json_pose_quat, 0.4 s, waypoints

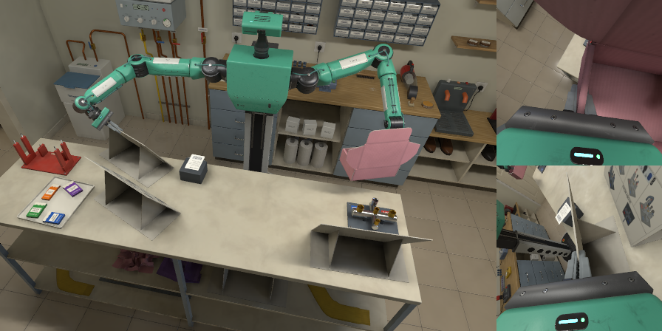R 419 -660 252, -3 75 -66, 77 -40 -49, 3. L 308 725 170, 41 14 -90, 31 -95 0, 9. Base. Camera 1627 155 1308, -71 -9 -70, -16 99 4
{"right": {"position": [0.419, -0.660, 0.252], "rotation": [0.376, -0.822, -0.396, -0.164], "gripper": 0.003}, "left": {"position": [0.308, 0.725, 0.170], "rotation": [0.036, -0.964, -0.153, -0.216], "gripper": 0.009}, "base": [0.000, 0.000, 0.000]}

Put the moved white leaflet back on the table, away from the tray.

{"right": {"position": [0.419, -0.660, 0.278], "rotation": [0.378, -0.821, -0.393, -0.171], "gripper": 0.000}, "left": {"position": [0.308, 0.725, 0.171], "rotation": [0.035, -0.963, -0.154, -0.217], "gripper": 0.004}}
